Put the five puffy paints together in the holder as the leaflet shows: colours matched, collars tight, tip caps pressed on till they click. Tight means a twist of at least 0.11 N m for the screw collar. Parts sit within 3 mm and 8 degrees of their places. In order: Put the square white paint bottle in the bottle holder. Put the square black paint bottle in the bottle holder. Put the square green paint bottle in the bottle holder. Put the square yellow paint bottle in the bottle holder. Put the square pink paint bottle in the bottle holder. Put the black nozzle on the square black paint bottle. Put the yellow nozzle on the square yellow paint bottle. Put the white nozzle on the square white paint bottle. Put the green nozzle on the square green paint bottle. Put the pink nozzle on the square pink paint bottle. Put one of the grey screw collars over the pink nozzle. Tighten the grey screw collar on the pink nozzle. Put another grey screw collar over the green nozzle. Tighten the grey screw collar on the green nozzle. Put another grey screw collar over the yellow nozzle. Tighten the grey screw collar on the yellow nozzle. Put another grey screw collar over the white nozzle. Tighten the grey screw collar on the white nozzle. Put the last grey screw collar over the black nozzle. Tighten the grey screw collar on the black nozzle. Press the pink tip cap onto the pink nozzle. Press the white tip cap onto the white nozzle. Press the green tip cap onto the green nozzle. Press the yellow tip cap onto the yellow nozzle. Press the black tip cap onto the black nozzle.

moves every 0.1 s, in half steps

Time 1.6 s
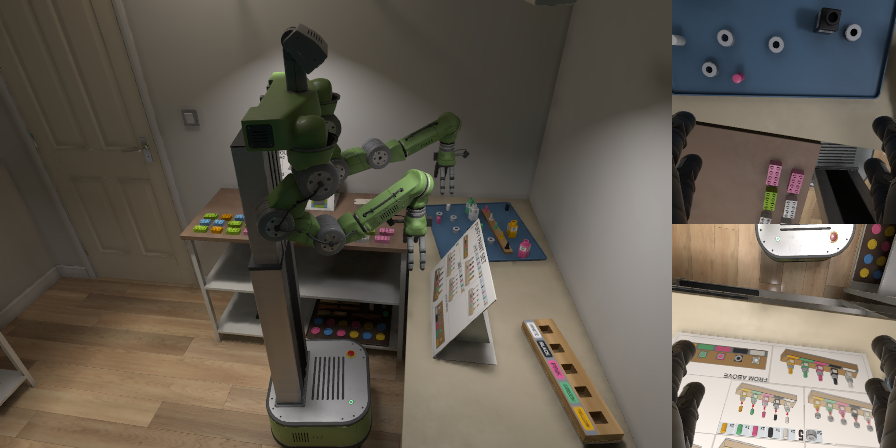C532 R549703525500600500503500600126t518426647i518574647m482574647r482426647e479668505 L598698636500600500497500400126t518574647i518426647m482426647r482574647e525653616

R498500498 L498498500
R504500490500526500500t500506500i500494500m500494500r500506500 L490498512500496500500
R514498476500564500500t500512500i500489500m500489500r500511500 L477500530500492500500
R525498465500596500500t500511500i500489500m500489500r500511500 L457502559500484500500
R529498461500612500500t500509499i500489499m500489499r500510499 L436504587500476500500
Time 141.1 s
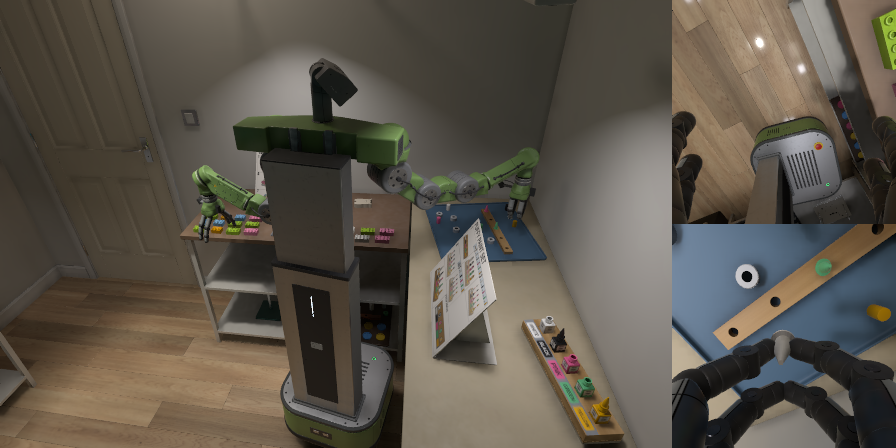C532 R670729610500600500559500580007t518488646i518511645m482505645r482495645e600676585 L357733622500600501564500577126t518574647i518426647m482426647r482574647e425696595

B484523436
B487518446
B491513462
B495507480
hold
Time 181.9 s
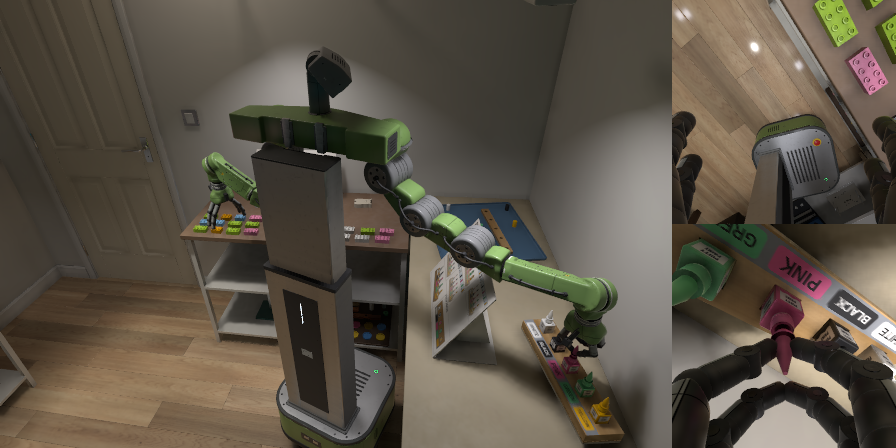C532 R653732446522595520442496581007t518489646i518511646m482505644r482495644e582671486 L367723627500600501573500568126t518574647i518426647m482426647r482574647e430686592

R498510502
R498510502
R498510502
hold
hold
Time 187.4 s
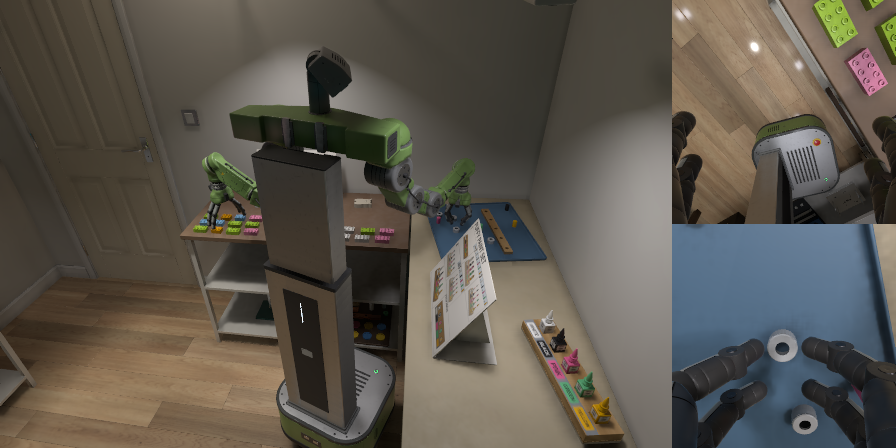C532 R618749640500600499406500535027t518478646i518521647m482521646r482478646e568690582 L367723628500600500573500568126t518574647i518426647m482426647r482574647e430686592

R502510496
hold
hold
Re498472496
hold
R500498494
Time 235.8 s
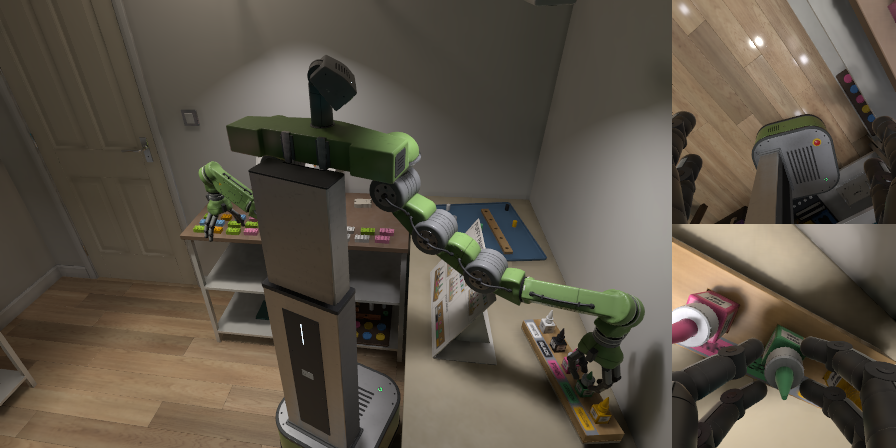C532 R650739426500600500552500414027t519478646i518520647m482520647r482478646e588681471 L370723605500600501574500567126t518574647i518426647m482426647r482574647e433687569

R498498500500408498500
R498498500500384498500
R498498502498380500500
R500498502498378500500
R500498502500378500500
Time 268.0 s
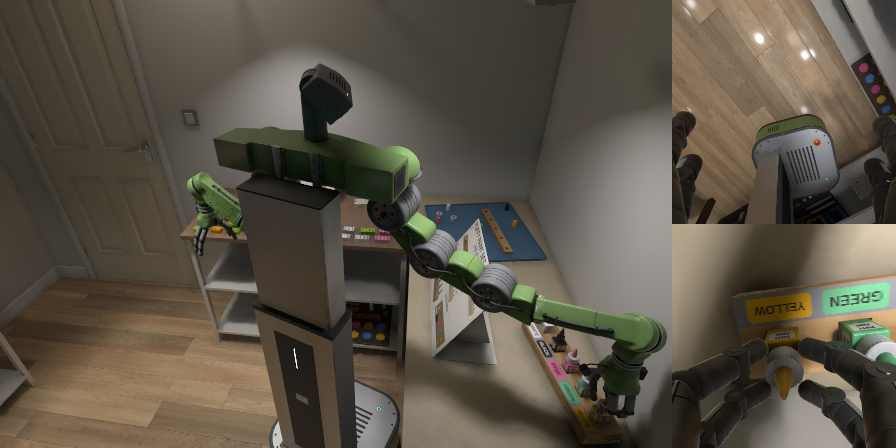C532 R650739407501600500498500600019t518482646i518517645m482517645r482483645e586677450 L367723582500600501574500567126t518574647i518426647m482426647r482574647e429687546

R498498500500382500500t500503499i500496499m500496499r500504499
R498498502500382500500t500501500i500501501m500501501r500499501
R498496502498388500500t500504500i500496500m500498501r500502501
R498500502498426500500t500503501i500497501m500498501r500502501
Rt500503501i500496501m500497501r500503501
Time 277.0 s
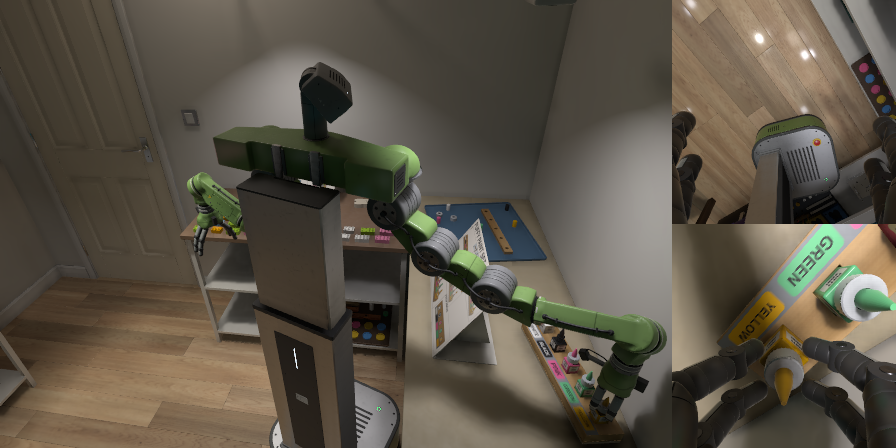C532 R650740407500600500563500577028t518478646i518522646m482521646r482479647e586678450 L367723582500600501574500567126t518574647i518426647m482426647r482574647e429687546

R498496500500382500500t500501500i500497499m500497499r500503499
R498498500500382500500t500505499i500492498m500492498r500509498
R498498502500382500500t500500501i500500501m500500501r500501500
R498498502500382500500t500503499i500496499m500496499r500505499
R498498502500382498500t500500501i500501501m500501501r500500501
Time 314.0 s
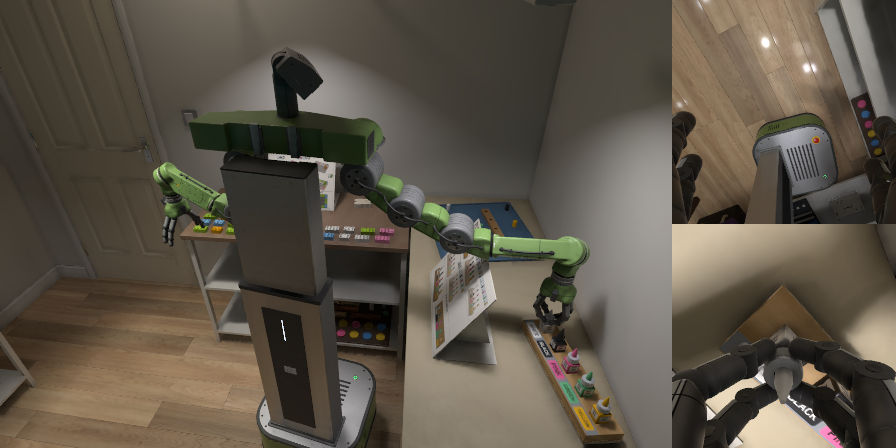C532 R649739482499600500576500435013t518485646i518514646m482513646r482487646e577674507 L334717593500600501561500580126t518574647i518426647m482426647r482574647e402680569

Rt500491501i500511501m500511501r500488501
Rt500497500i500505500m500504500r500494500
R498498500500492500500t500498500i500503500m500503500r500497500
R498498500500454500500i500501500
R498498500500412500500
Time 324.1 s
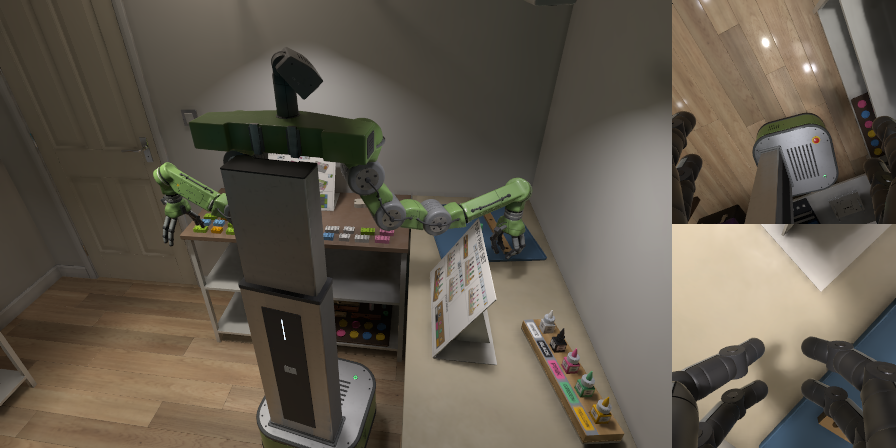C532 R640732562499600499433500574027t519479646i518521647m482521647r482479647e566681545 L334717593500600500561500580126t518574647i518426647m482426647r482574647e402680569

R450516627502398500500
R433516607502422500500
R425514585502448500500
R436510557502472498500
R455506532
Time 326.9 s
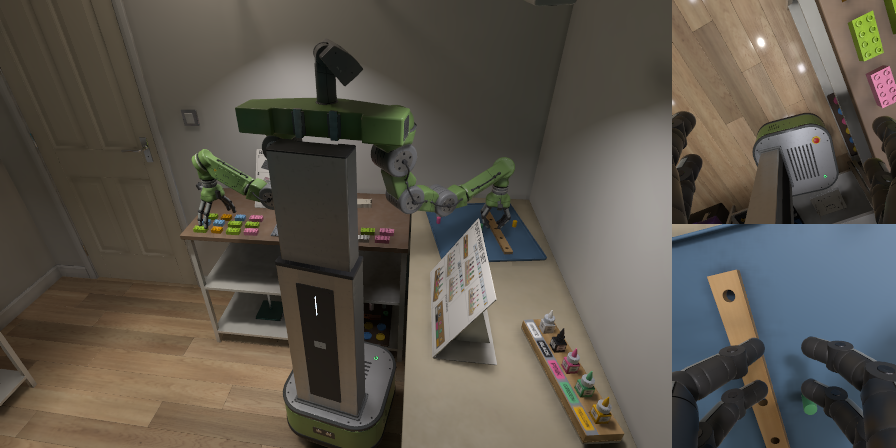C532 R649738615499600499402499521027t519479646i518521647m482521647r482479647e580686580 L361717621499600500561500579126t518574647i518426647m482426647r482574647e427681595

hold
hold
hold
hold
hold
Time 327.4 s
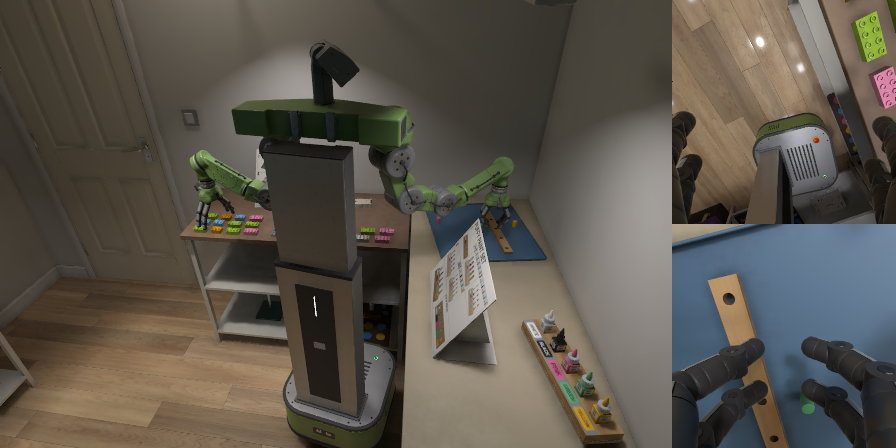C532 R648737614500600499402500521027t519479646i518521647m482521647r482479647e581686580 L359717620500600500561500579126t518574647i518426647m482426647r482574647e427680595

hold
hold
hold
R485500516
R471504539
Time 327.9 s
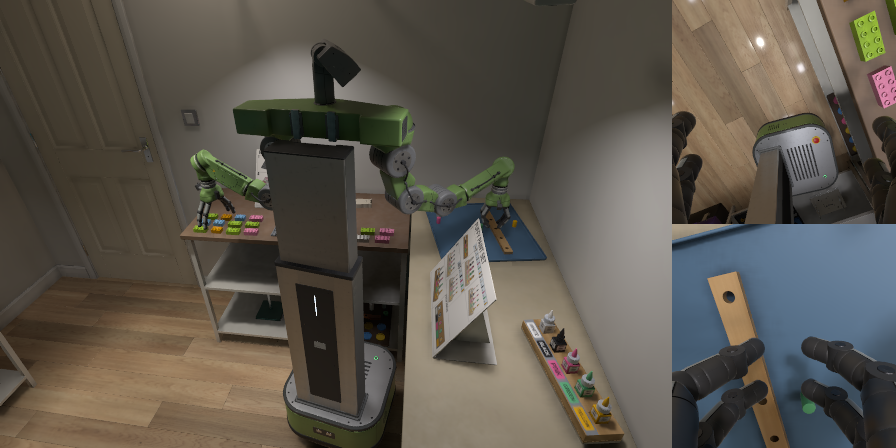C532 R648737615500600499402500521027t519478646i518521647m482521647r482479647e580686580 L360717620500600501561500579126t518574647i518426647m482426647r482574647e428680595

R449510570
R433514589
R423516602
R420514607
R419514609 L498500498
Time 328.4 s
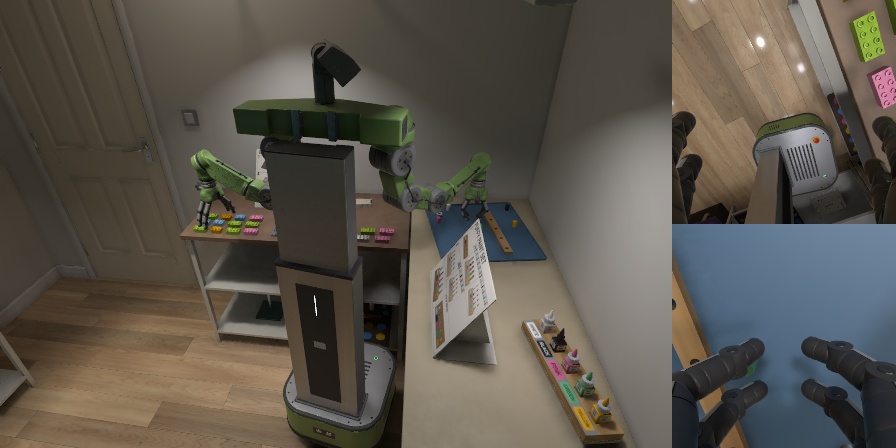C532 R631741638500600499402500521027t519478646i518521647m482521647r482479647e573689590 L360717620500600500561500579126t518574647i518426647m482426647r482574647e428680595

R419516609502500498500
R420516607
R420518605
R428520595
R441522581
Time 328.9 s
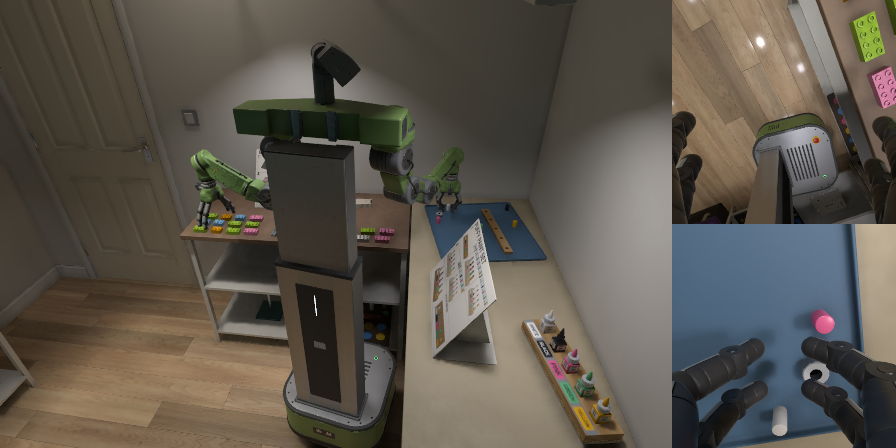C532 R612746666501600499402501521027t519478646i518521647m482521647r482479647e567687604 L360717620500600500561500579126t518574647i518426647m482426647r482574647e427680595

R462526552
R481526525
R495516505
hold
hold
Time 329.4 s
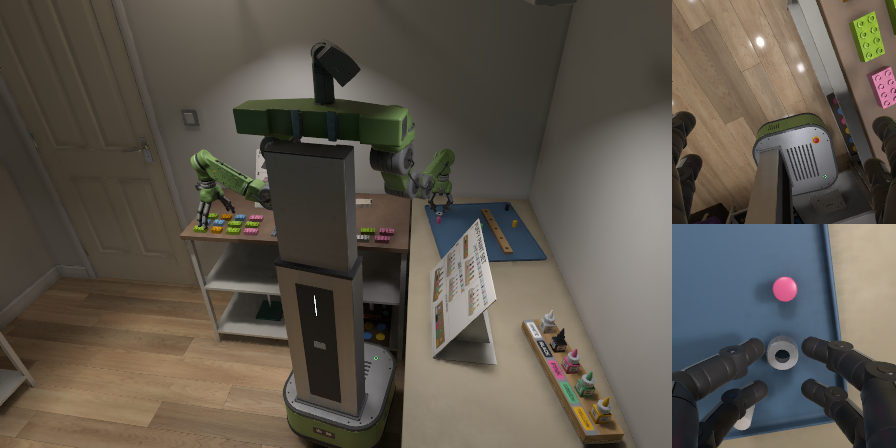C532 R606751674501600499402501521027t519478646i518521647m482521647r482479647e566685608 L360717620500600500561500579126t518574647i518426647m482426647r482574647e427680595

R501500496
hold
hold
hold
R502500498
hold
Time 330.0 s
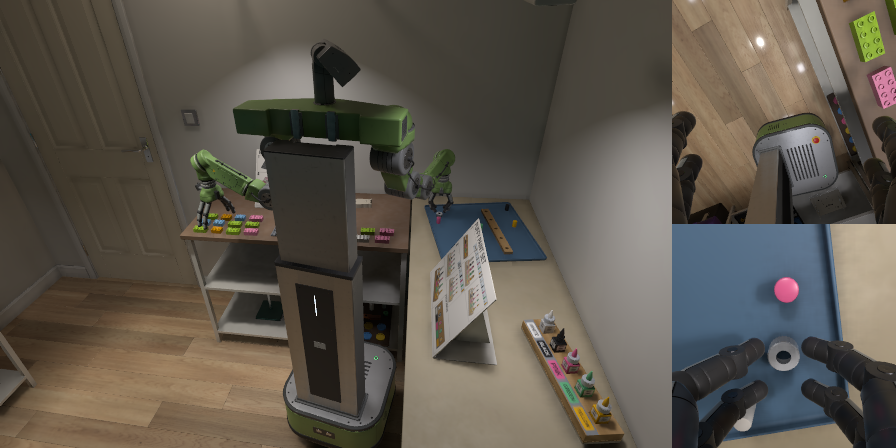C532 R607751673501600500402501521027t519478646i518521647m482521647r482479647e566686608 L360717620500600500561500579126t518574647i518426647m482426647r482574647e427680595

hold
hold
R500516498t500501499i500497499m500498499r500502499
R500532500t500504499i500492498m500492498r500507498
R500538498t500502500i500497500m500497500r500502500
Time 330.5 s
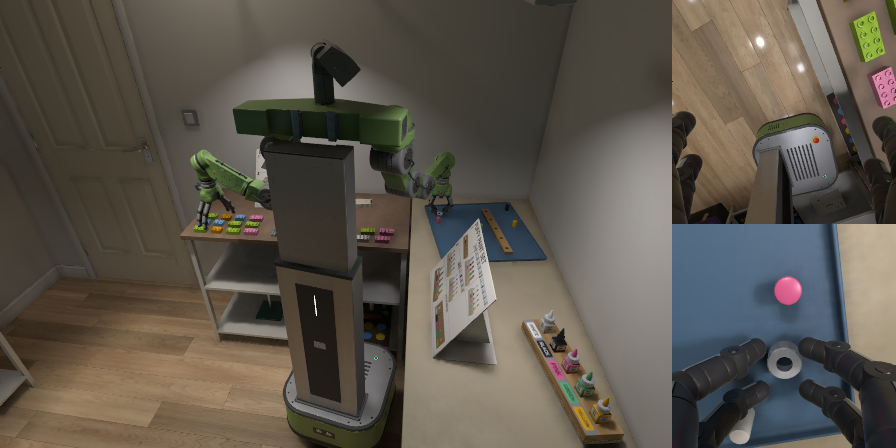C532 R607755674500600499402500521021t519481646i518517646m482517646r482482646e566686608 L360717620500600500561500579126t518574647i518426647m482426647r482574647e427680595

R500528500502498500500t500503501i500496501m500496501r500503501
R498516498t500503501i500497501m500497501r500502501
Rt500504500i500495500m500495500r500504500
Rt500505500i500494500m500494500r500505500
R500498498t500505500m500495500r500505500
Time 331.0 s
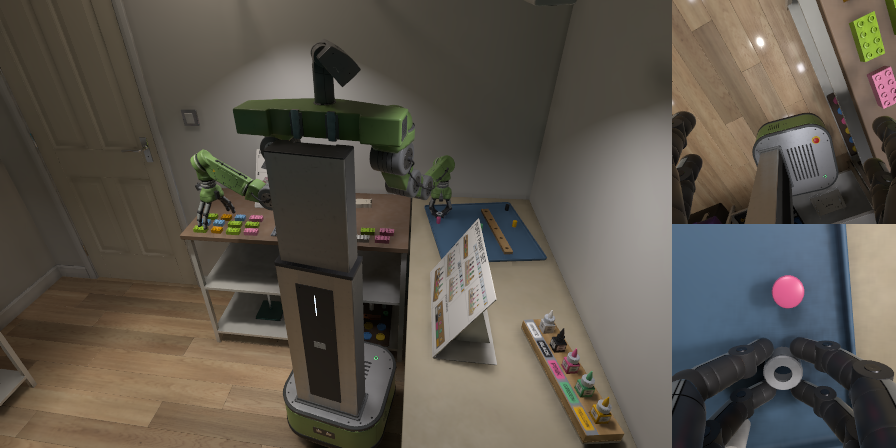C532 R607758674500600500402500521010t519486647i518512647m482512647r482486647e566686608 L360717620500600500561500579126t518574647i518426647m482426647r482574647e427680595

Rt500505500i500497500r500505500
Rt500501499i500496498m500497498r500503499
Rt500504498i500491496m500491496r500507497
Rt500508496i500485493m500486493r500512494
R500496498t500509496i500486494m500486494r500513494
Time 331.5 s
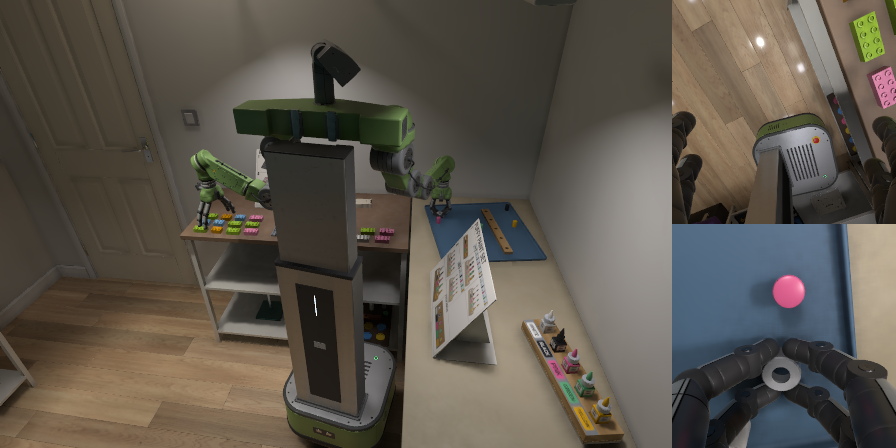C532 R607758674500600500402500521000t519490645i518506645m482506644r482490645e566686608 L360717620500600500561500579126t518574647i518426647m482426647r482574647e427680595

R500478498
R501456496m500491496
R502442490
R508442479500494500500
R521462451500470500500
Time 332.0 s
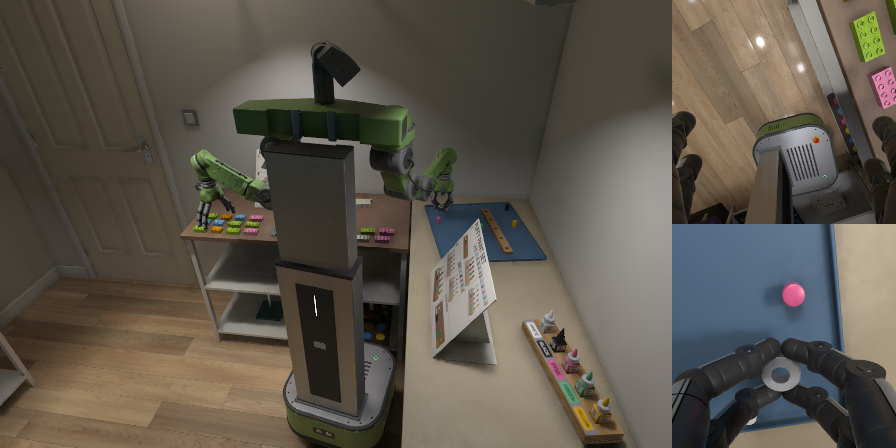C532 R608747671501600501401501517000t519491645i518506645m482505644r482490645e566686606 L360717620500600500561500579126t518574647i518426647m482426647r482574647e427680595

R535486421498442500500
R545510396498416502500
R551520389498402502500
R548526393498404500500
R541524406498418500500
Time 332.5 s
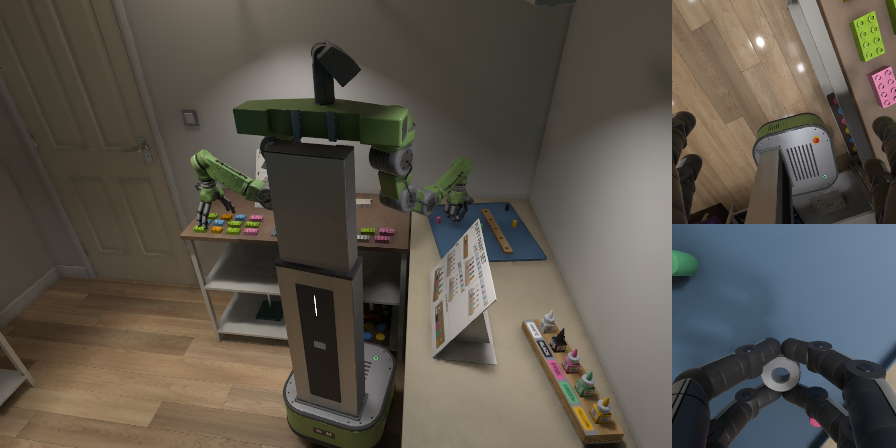C532 R619751646500600501416500446000t519491645i518506645m482505644r482490645e566693591 L360717620500600500561500579126t518574647i518426647m482426647r482574647e427680595

R529520430498448500500
R518512455498476500500
R510504479500492498500
hold
R498498498
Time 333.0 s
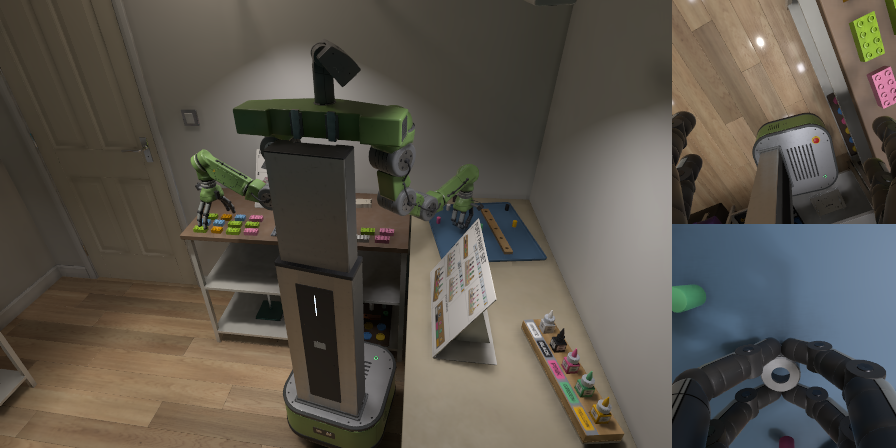C532 R623753638500600501427501432000t519491645i518506645m482505644r482490645e566695585 L360717620500600500561500579126t518574647i518426647m482426647r482574647e428680595

hold
B499500499
B494504489
B484510472
R499498496500500500500 B475516454
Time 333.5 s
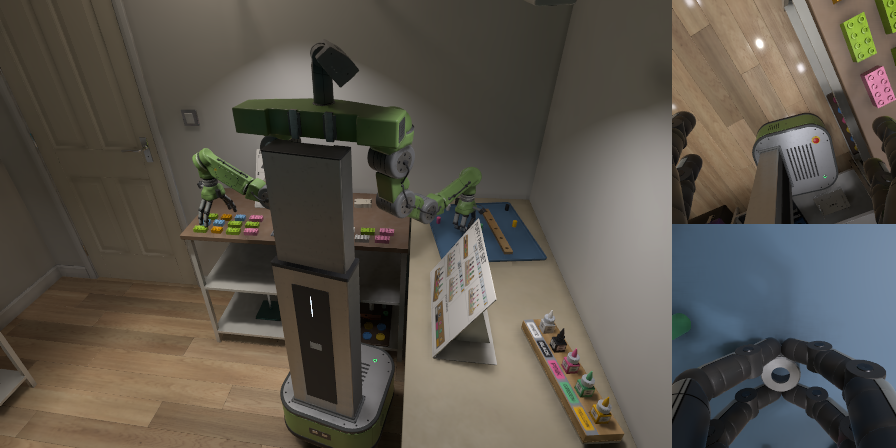C532 R624754628500600500423500436000t519491645i518506645m482505644r482490645e564695580 L360717624499600500565500576126t518574647i518426647m482426647r482574647e426680595

B471518447
R493492493 B473517451
B480512465
B490506483
hold
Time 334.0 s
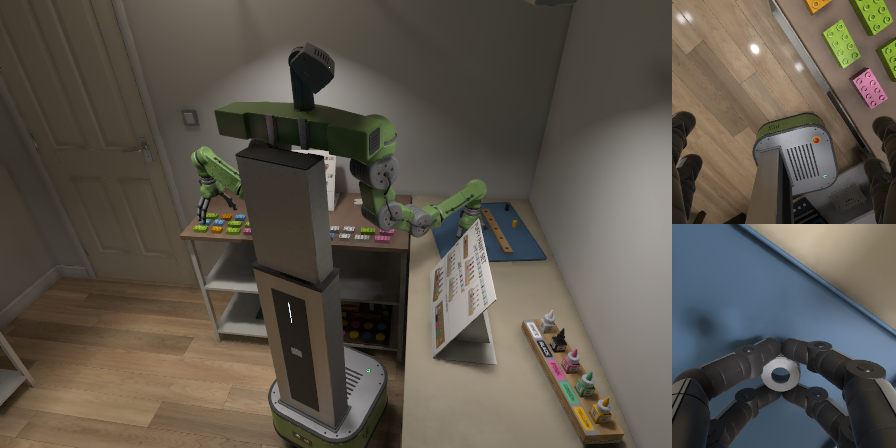C532 R620752601501600501416501446000t519491645i518506645m482505644r482490645e556695561 L358717630500600501574499567126t518574647i518426647m482426647r482574647e422680594

hold
hold
hold
hold
hold
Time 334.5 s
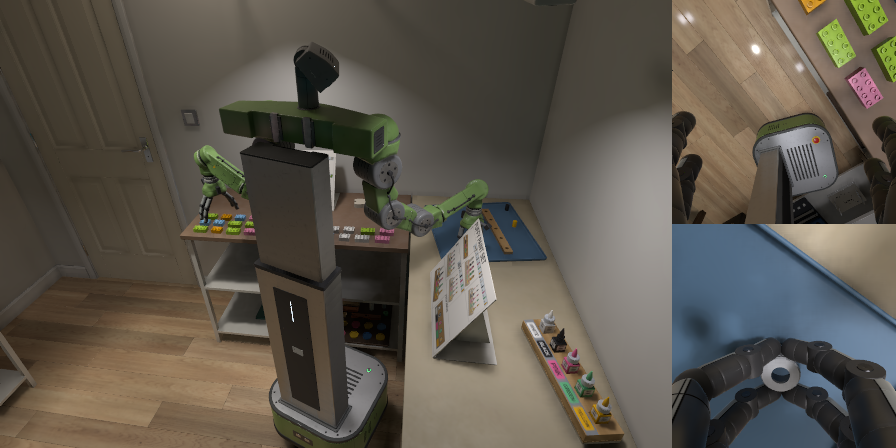C532 R621753602500600500416501446000t519491645i518506645m482505644r482490645e556695561 L360717631500600501574500567126t518574647i518426647m482426647r482574647e422680594

hold
hold
hold
R500496498
R500476496
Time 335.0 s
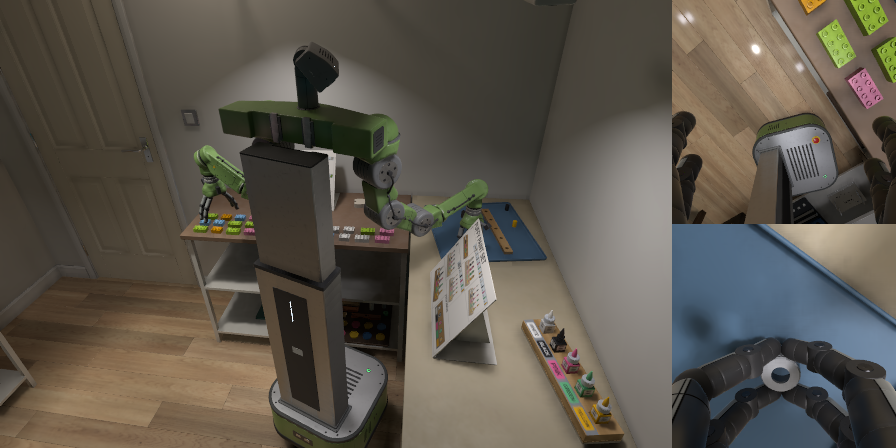C532 R621752602500600500416500446000t519491645i518506645m482505644r482490645e556695561 L360717631500600500574500567126t518574647i518426647m482426647r482574647e422680594

R502450492
R510422478500504500500
R522406456500510500500
R540414428500512500500
R555438402500510502500
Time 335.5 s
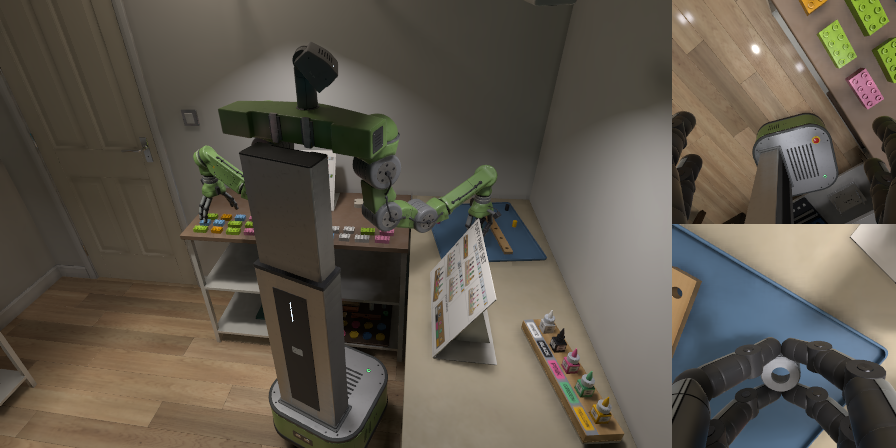C532 R627733592501600501413501451000t519491645i518506645m482505644r482490645e559689558 L359717631500600500574500567126t518574647i518426647m482426647r482574647e422680594

R563464384498502502500
R565478376498494500500
R553488370498488500500
R539488366500484500500
R525488362500484500500
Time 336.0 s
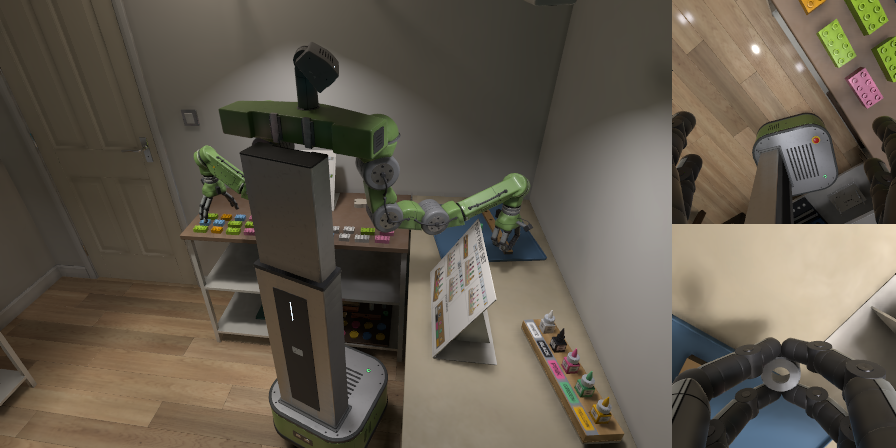C532 R641729559500600501417501444000t519491645i518506645m482505644r482490645e566684547 L360717631500600500574500567126t518574647i518426647m482426647r482574647e422680594

R515488360498484500500
R509490360498484500500
R507490360498482500500
R509490360498482498500
R513488362498482498500
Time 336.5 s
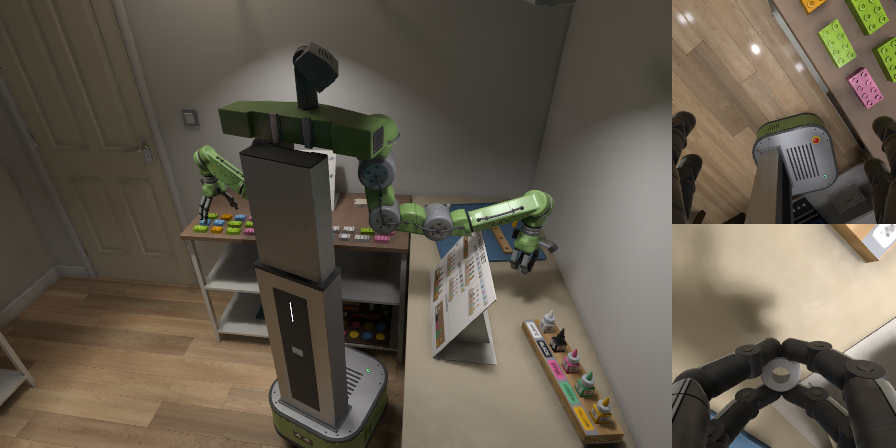C532 R643726523500600501427501432000t519491645i518506645m482505644r482490645e568680533 L360717631500600500574500567126t518574647i518426647m482426647r482574647e422680594

R513490362498482500500
R513490362498482500500
R515488362500480500500
R517488362498480498500
R517490362498484498500
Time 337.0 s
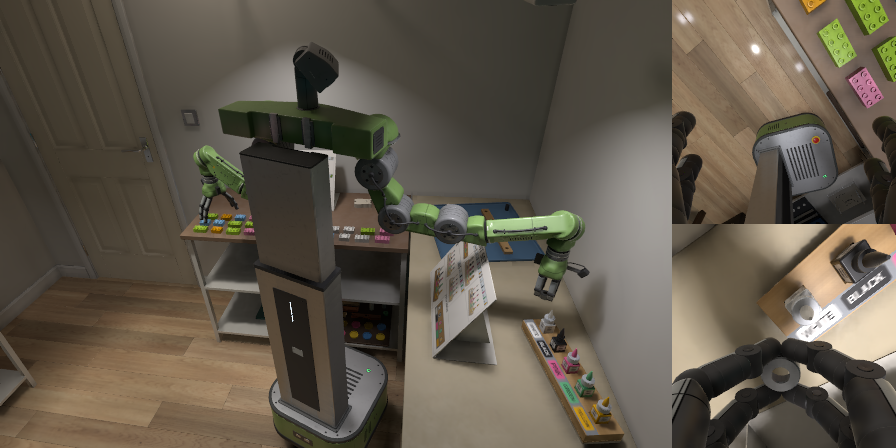C532 R647724488500600501439501421000t519491645i518506645m482505644r482490645e575672517 L360717630500600500574500567126t518574647i518426647m482426647r482574647e422680594

R517492366
R517496382
R513502404498504498500
R508514440498506498500
R504518470
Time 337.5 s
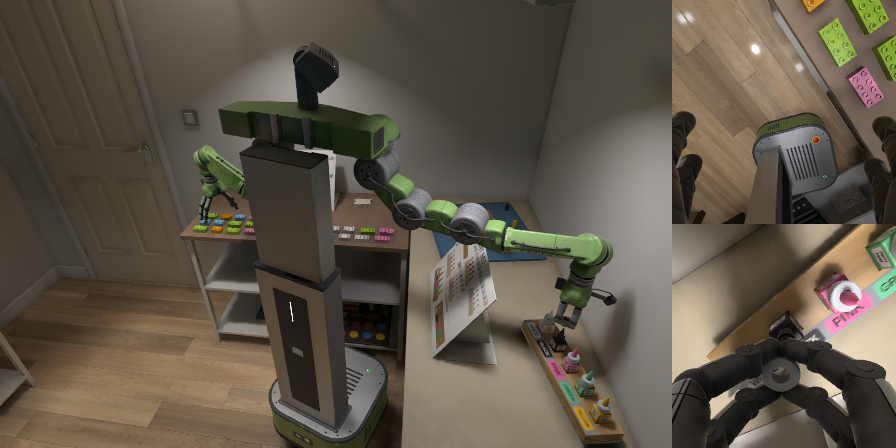C532 R650726463499600501439501421000t519491645i518506645m482505644r482490645e583662502 L360717630500600501574500567126t518574647i518426647m482426647r482574647e422680594

R502516494
hold
hold
hold
hold
hold
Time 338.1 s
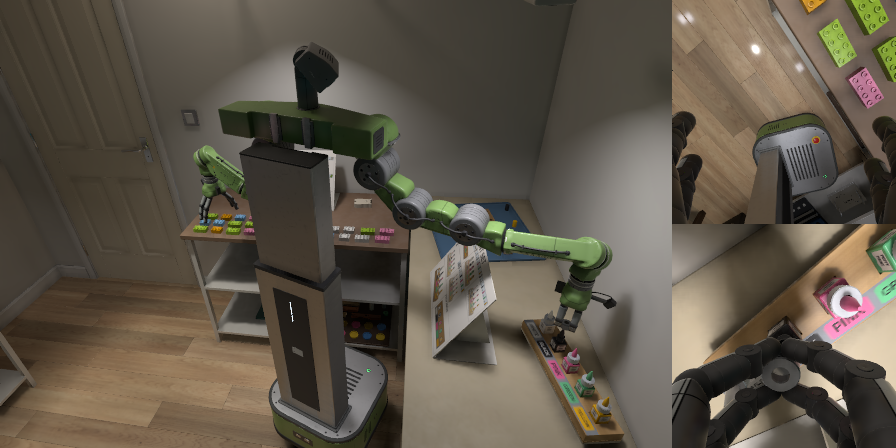C532 R650727463500600500439500421000t519491645i518506645m482505644r482490645e583663501 L360717630500600501574500567126t518574647i518426647m482426647r482574647e422680594

hold
R496496502
hold
hold
hold
R498512500
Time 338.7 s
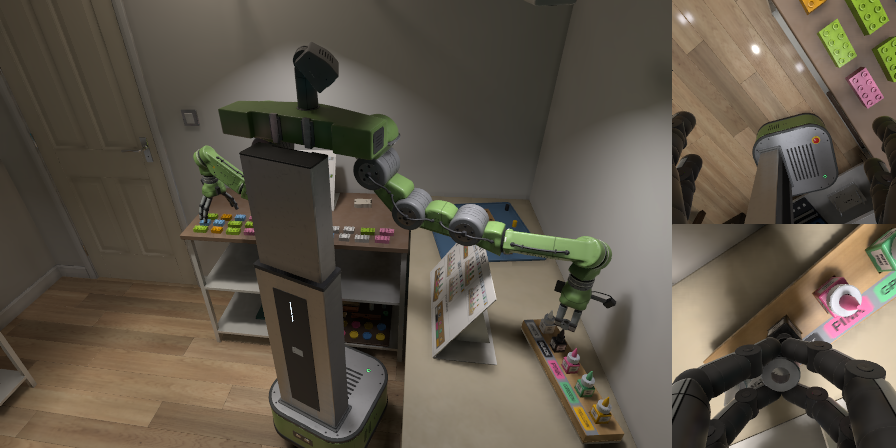C532 R650727463500600500439500421000t519491645i518506645m482505644r482490645e583663501 L360717630500600501574500567126t518574647i518426647m482426647r482574647e422680594

R496524500
R496534500
R498534500500496500500
R498530500500472500500
R498524500500446498500
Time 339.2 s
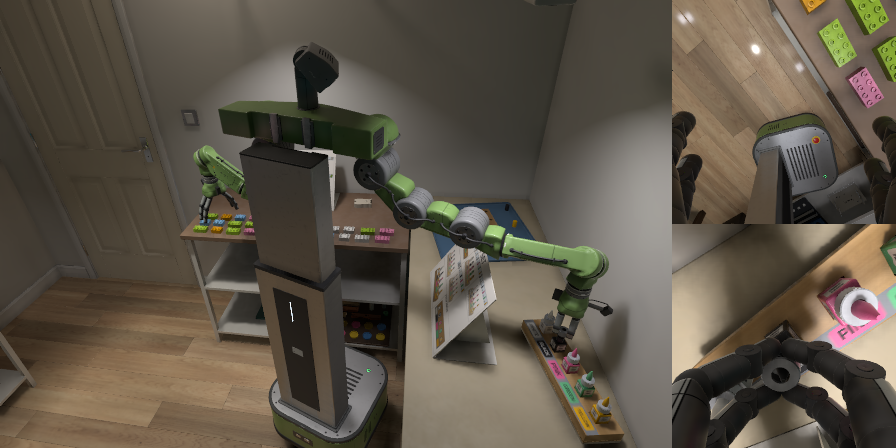C532 R650734463500600501441500419000t519491645i518506645m482505644r482490645e583665501 L360717630500600501574500567126t518574647i518426647m482426647r482574647e422680594

R498518500500432498500
R500514502500430500500
R500508502498428500500
R500508502500432500500
R500508502500456500500
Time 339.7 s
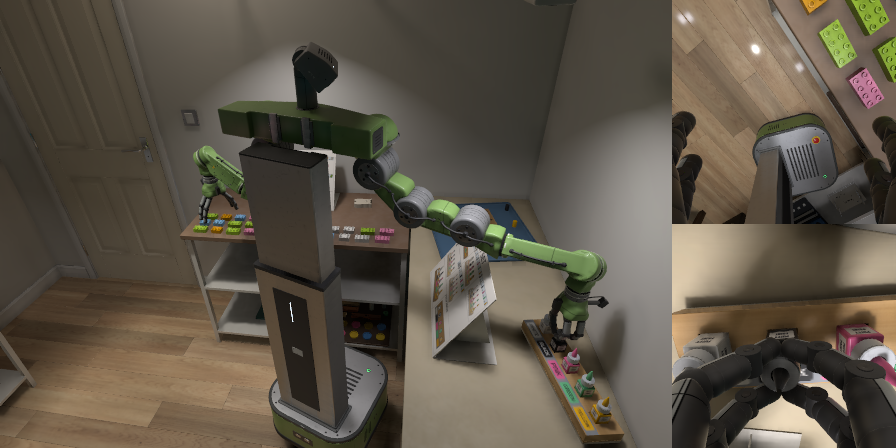C532 R650737463500600500503500400000t519491645i518506645m482505644r482490645e584663501 L359717631500600500574500567126t518574647i518426647m482426647r482574647e422680594

R500508500500482500500
hold
hold
R498508500500550500500
R498508500500598500500
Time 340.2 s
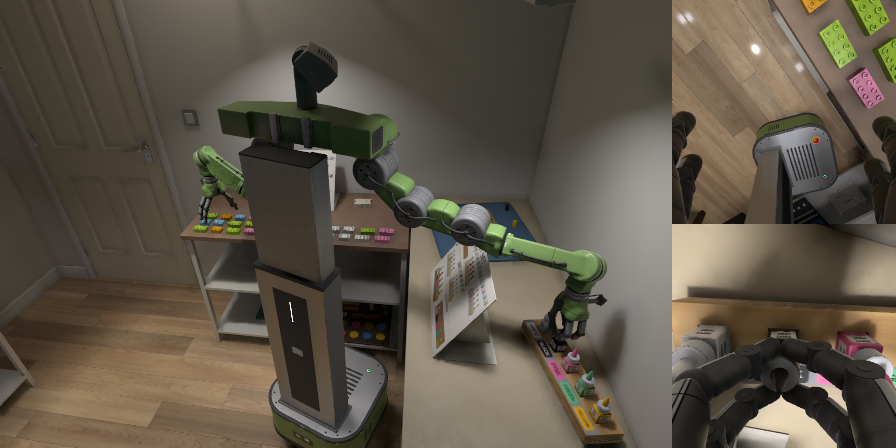C532 R650737463500600500500500400000t519491645i518505645m482505644r482490645e584663501 L359717631500600500574500567126t518574647i518426647m482426647r482574647e422680594

R496510502502622500500
R496504502500624498500
R496500502500626498500
R496500502500626500500
R496500502500624500500
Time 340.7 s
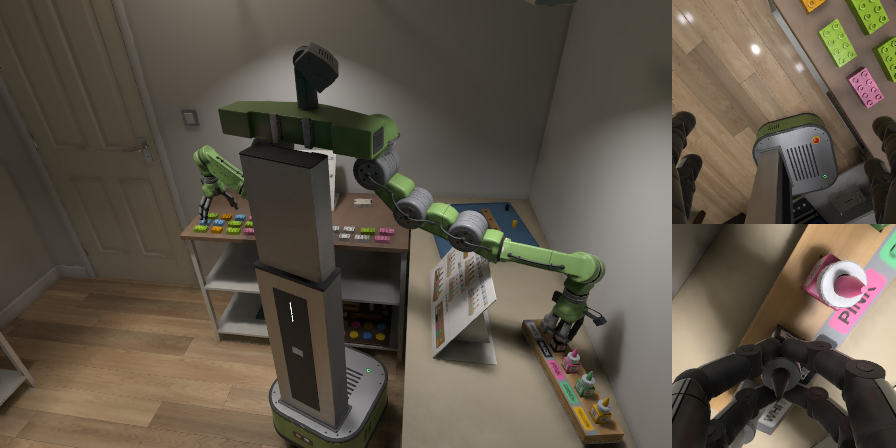C532 R649739463501600500417501444000t519491645i518506645m482505644r482490645e583668501 L360717630500600501574500567126t518574647i518426647m482426647r482574647e422680594

R498500504500624500500
R498500504500624500500
R498500504500624500500
R498500504500624500500
R498500504500624500500
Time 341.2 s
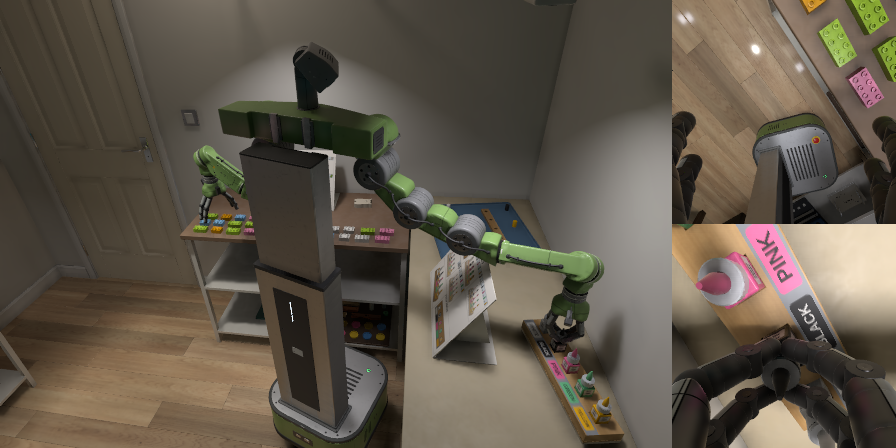C532 R649739463501600500418501558000t519491645i518506645m482505644r482490645e582672502 L360717630500600501574500567126t518574647i518426647m482426647r482574647e422680594

R498500504502624500500
R500500502502622500500
R500500502502622500500
R500500502500624500500
R500500502500624500500
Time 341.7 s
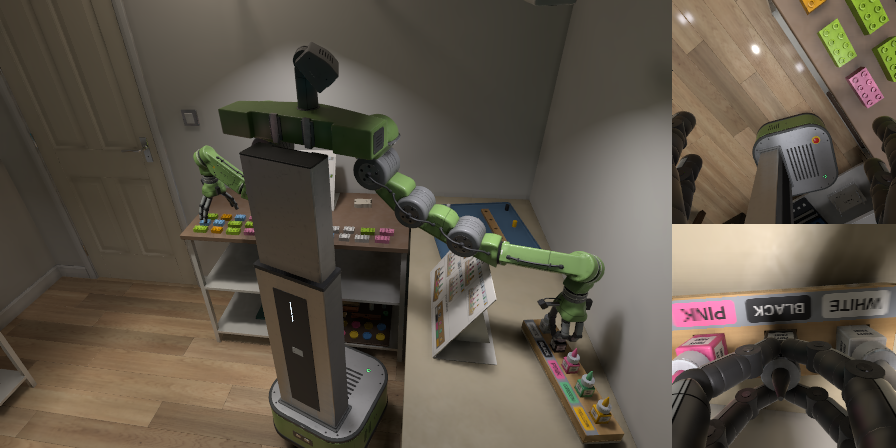C532 R649739464501600500513500599000t519491645i518505645m482505644r482490645e582673502 L360717630500600501574500567126t518574647i518426647m482426647r482574647e422680594

R500500502500624500500
R500500502502624500500
R500500502502624500500
R500500500502624500500
R500500500500624500500
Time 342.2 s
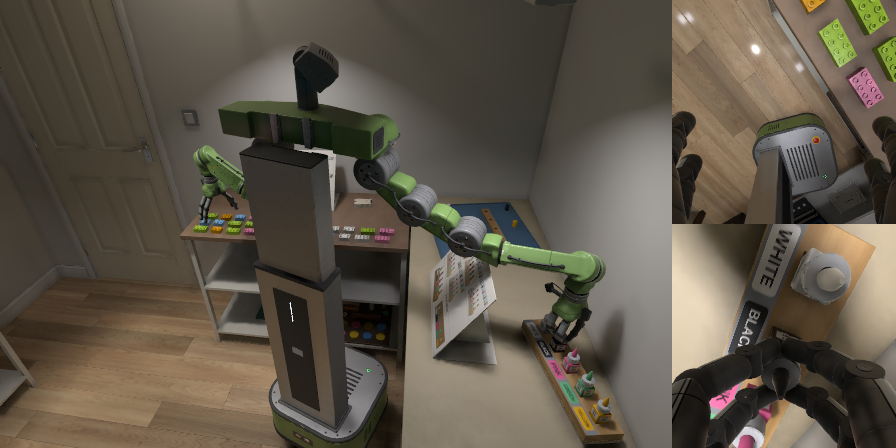C532 R650739463500600500594500533000t519491645i518506645m482505644r482490645e583673502 L360717630500600501574500567126t518574647i518426647m482426647r482574647e422680594

R498500500500624500500
R498500500502622500500
R500500500502624500500t499507497m500490495r500512495
R500500500500616500500
R498500500500576500500
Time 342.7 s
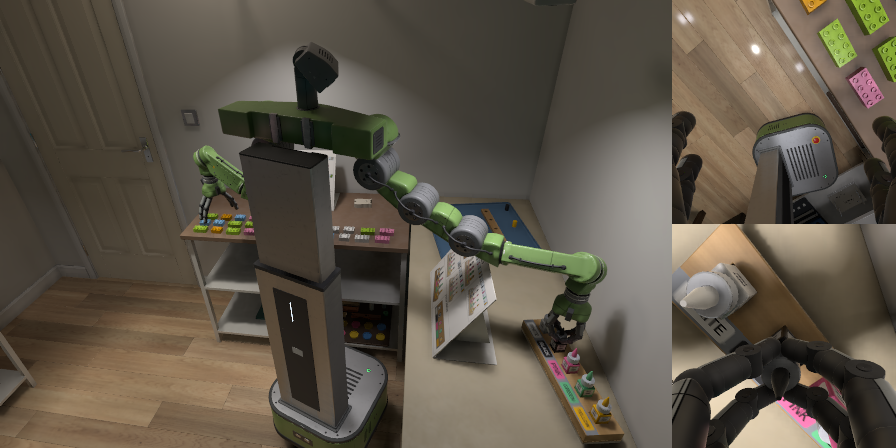C532 R650739463500600500574500433000t519491645i518506645m482505644r482490645e583672501 L360717630500600501574500567126t518574647i518426647m482426647r482574647e422680594

R498500502
hold
R500500502500500498500
hold
hold
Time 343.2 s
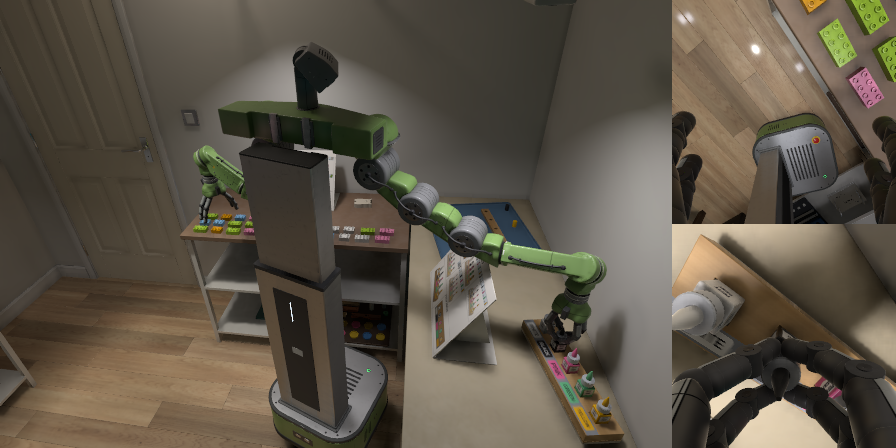C532 R650739463500600500564500423000t519491645i518506645m482506644r482490645e583673501 L360717630500600501574500567126t518574647i518426647m482426647r482574647e422680594

Rt499505498i500491496m500492497r500509497
R500498502t500502499i500497499m500497499r500503499
Rt500499500i500501500m500501500r500499500
Rt500499500i500501500m500501500r500499500
Rt500498500i500502500m500502500r500498500
Rt500497500i500502500m500502500r500498500
Rt500494500i500508500m500508500r500494500
Rt499492501i500512501m500511502r500492501
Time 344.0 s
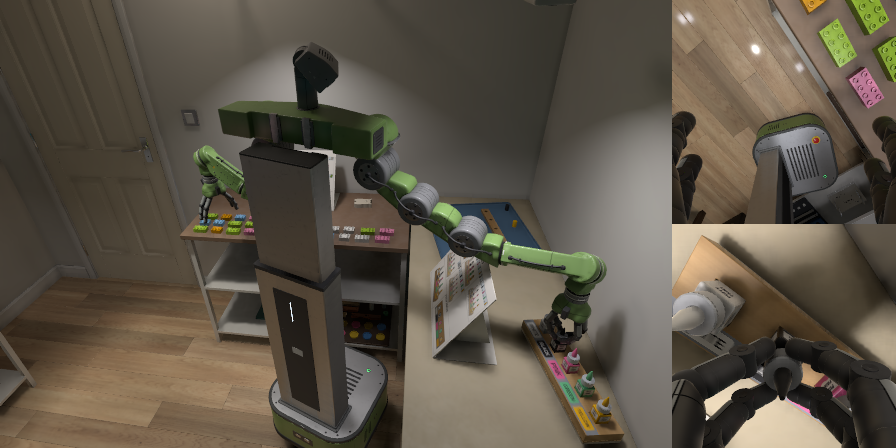C532 R650739463500600500564500423010t520485645i518511645m482510644r482486645e583673501 L360717630500600501574500567126t518574647i518426647m482426647r482574647e422680594

Rt499494501i500513501m500513502r500491501
R498498500500496500500t499497501m500512502r500496501
R498496500500462500500t500497501m500506501r500496501
R496496502500416500500r500498501
R496498502500386500500t500498500m500499500
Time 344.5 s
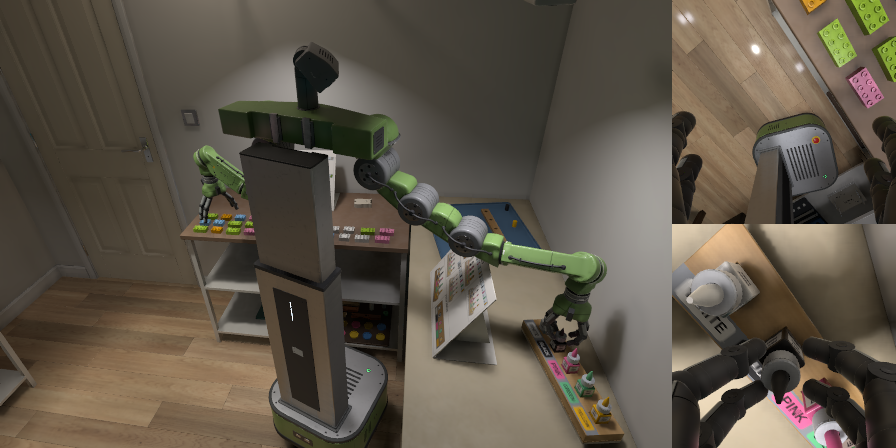C532 R650739463500600501588500453027t519479647i518522646m482522647r482479647e583673501 L360717630500600501574500567126t518574647i518426647m482426647r482574647e422680594

R498498502500378500500m500499500
R498498502500378500500
R498498502500380500500
R496498502500380500500
R496498500500378500500
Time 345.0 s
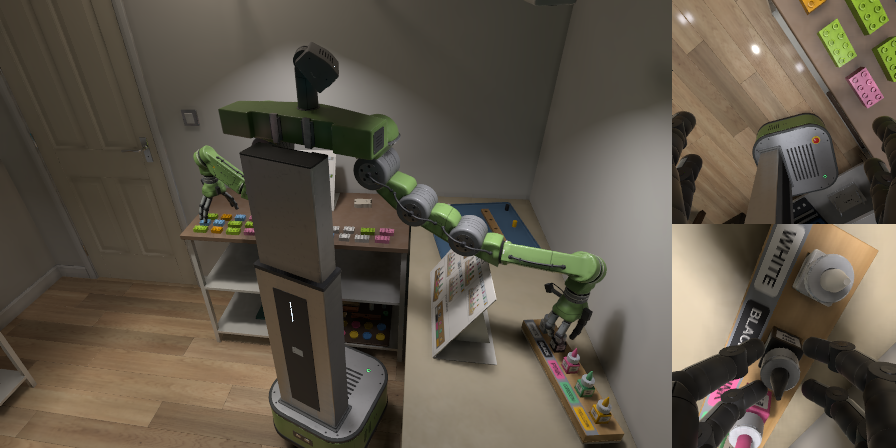C532 R650739463500600500583500555027t519479646i518522646m482522646r482478647e583672501 L360717630500600501574500567126t518574647i518426647m482426647r482574647e422680594

R496498500500378498500
R496498500500378498500
R498498502500378500500
R498498500498380500500
R498498500498380500500
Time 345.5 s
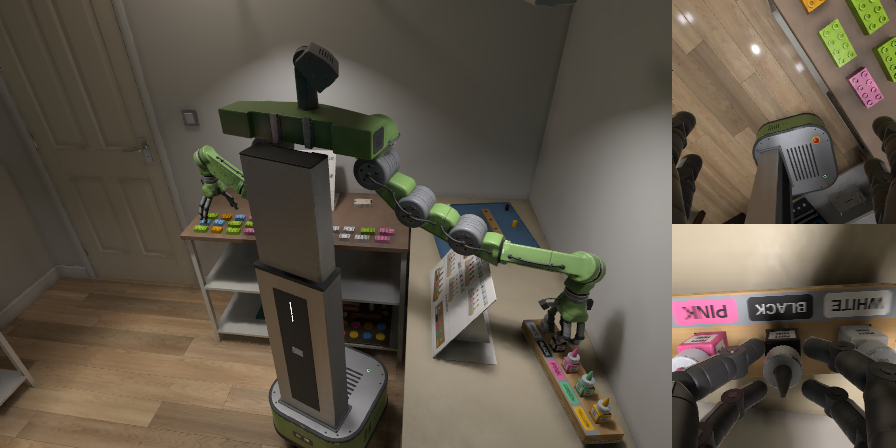C532 R650739463500600500491500600027t519479646i518522646m482521646r482478647e583672501 L360717630500600501574500567126t518574647i518426647m482426647r482574647e422680594

R498498500500378500500
R500496500500378500500
R498496500500378500500t500501500i500499500m500499500r500502500
R496498500500378500500m500498500
R498498500500380498500t500504499i500493498m500493498r500508498
